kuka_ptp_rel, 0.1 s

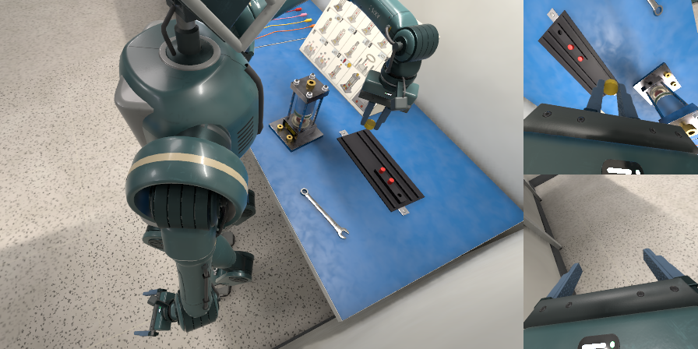R joints 1 24 -114 36 -79 43 -166, -183 -311 478, -82 -1 -57, -1 100 0, 110. L joints 114 25 -101 98 -69 86 -44, 442 69 1080, 2 -1 -100, -92 39 -2, 24. Torso joints 406. Base. Camera 134 -428 1568, 6 55 -84, 100 2 9

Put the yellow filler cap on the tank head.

R: PTP_REL {A1 0.01, A2 0.01, A3 -0.02, A4 0.04, A5 -0.02, A6 -0.02, A7 0.06}
L: PTP_REL {A1 1.93, A2 3.24, A3 0.67, A4 3.74, A5 1.32, A6 0.88, A7 3.61}
L: GRIP(19.1)
